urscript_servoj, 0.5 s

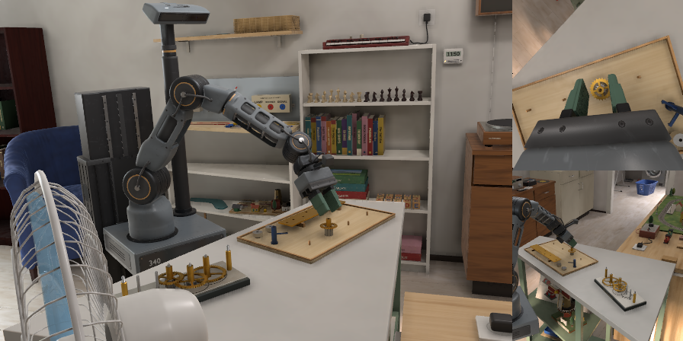R joints -41 25 99 -47 32 -107, 527 314 86, 63 4 -78, 7 -100 1, 34. Torso joints 360. Base. Camera 1493 -548 512, -81 53 -24, 56 83 -5
servoj([-0.7208, 0.4402, 1.7278, -0.8199, 0.5592, -1.8699])
rq_move(162)
set_torso([0.360])
set_base([0.000, 0.000, 0.0000])

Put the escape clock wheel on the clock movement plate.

servoj([-0.7129, 0.4930, 1.7347, -0.8943, 0.5146, -1.7889])
set_base([0.000, 0.000, -0.0001])
